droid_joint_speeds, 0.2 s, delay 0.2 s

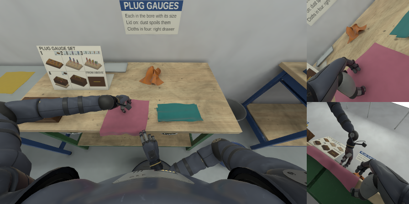R joints 28 17 -119 102 -78 -95 105, 301 56 897, 81 30 -50, 46 18 87, 47, tips 15 16 124, 24 78 125, 6 77 125, -10 41 66, -22 39 60. L joints 70 54 -102 116 29 -52 71, 492 179 915, 0 0 -100, -97 25 0, 47, tips 15 -15 124, 24 -77 125, 6 -77 125, -10 -40 66, -22 -39 60. Torso joints 793. Base. Head 0 54. Camera 122 0 1494, 58 0 -81, 0 -100 0

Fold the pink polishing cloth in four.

[0.00, 0.00, 0.00, 0.00, 0.00, 0.00, 0.00, 0.51, 0.000, 0.000, 0.000, 0.000, 0.000, 0.000, 0.000, 0.000, 0.000, 0.000, 0.000, 0.000, 0.000, 0.000, 0.000, 0.01, -0.07, 0.03, -0.14, 0.08, 0.03, -0.04, 0.52, 0.000, -0.003, 0.005, 0.000, 0.000, 0.000, 0.005, -0.004, 0.003, 0.000, 0.000, 0.000, 0.000, 0.000, 0.000, 0.000, 0.000, 0.000, 0.00, 0.00, 0.00]
